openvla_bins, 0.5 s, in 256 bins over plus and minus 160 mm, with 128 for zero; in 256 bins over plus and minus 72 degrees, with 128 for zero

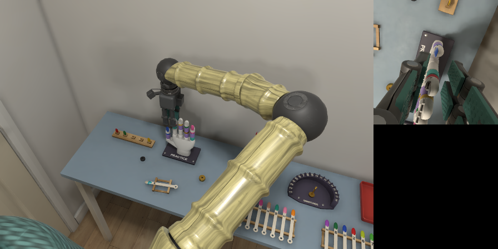R -61 -23 1161, -1 68 74, 33 -69 64, 27. Base. Camera 1824, 0 -68 -74

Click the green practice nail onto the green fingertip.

121 105 106 129 127 129 61 128 128 128
